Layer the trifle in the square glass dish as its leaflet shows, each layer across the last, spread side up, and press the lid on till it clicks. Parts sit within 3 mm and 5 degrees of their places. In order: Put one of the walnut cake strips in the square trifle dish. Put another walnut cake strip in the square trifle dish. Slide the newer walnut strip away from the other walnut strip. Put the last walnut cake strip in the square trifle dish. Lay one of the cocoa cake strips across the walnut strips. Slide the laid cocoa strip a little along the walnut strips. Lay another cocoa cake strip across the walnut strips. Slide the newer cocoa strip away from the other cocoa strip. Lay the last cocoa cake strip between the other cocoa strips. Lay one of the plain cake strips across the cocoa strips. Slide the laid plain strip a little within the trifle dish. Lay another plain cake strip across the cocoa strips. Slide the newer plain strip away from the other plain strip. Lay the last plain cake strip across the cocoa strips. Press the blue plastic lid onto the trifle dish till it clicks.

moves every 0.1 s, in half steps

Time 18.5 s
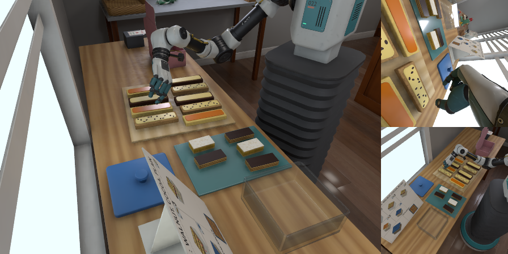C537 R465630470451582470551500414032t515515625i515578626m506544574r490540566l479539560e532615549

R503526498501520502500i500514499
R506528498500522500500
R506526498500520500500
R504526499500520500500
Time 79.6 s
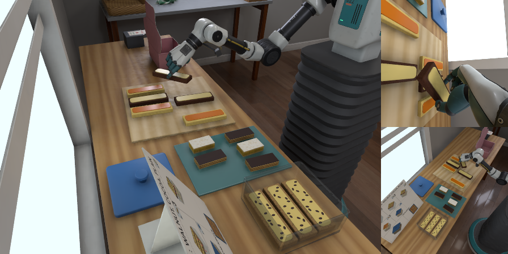C537 R479627514450582528451500413029t515517624i515577626m506543568r490541560l478540555e584616543

R485498446501530502500
R490498463501522502500t500504500i500494499
R497498482501512502500
hold
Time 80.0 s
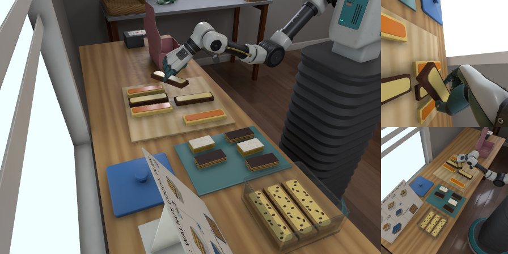C537 R477627508454582535440500420029t515516624i515576625m506543568r490541560l478540555e583612531

hold
hold
R503496498
B500500502
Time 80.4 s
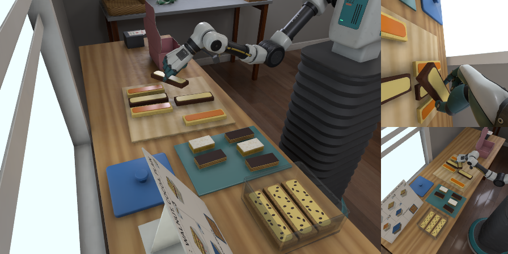C537 R477627508454582535440500420029t515516624i515576625m506543568r490541560l478540555e584612531

B500500508
B500500518
B500500528
B500500537
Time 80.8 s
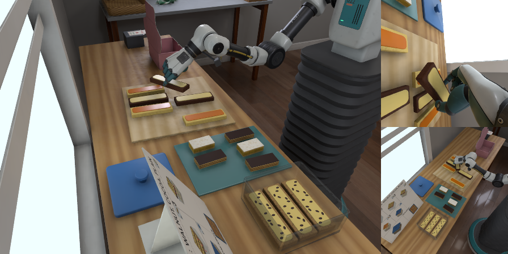C537 R477627497452582532445500416029t515516624i515576625m506543568r490541560l478540555e583612527

B500500546
B500500554
B500500560
B500500567
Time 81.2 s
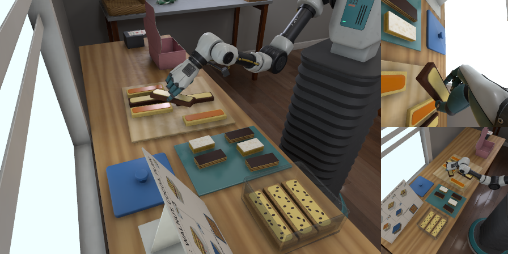C537 R483627466447582523460500408029t515516624i515576625m506543568r490541560l478540555e582612515

B500500572
B500500576
B500500580
B500500582
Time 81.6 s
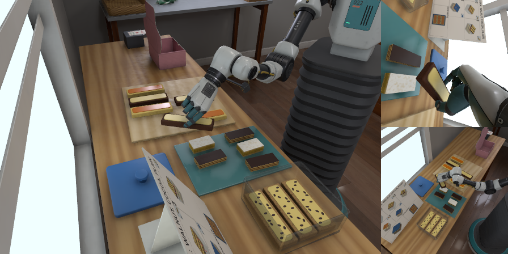C537 R499627427443582511482500402029t515516624i515576625m506543568r490541560l478540555e584612498

R503496500 B500500582
B500500582
B500500579
B500500576
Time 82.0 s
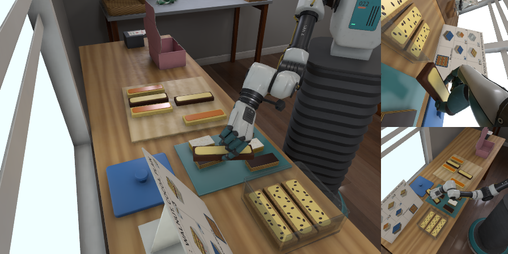C537 R525627391442582497506500400028t515516624i515576625m506543568r490541560l478540555e590612480

B500500572
B500500568
B500500561
B500500554
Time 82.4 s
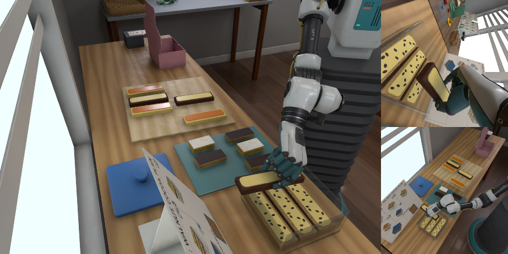C537 R552627367444581486525500403028t515516624i515576625m506543568r490541560l478540555e599612467

B500500547
B500500538
B500500528
B500500519
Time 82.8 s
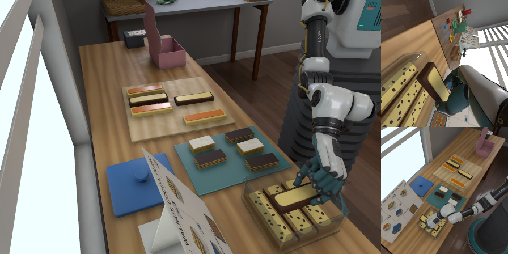C537 R567627357446581480535500406028t515516624i515576625m506543568r490541560l478540555e605612460

B500500509
hold
hold
R496510508500502500500
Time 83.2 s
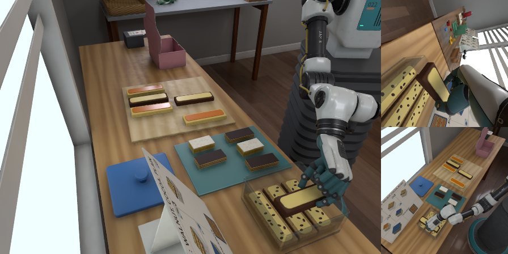C537 R569628356446582479536500407028t515516624i515576625m506543568r490541560l478540555e606612459

R491528512500504500500
R491552512
R496564505
R502566503
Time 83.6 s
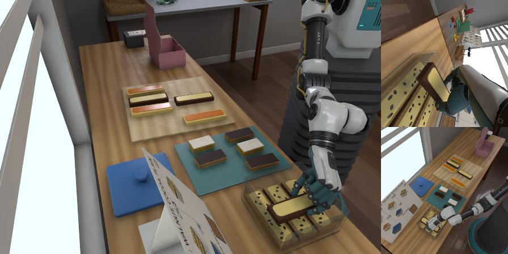C537 R567639357446582480534500406028t515516624i515576625m506543568r490541560l478540555e605615462

R504554502
R504540502
R502526503
R502512503
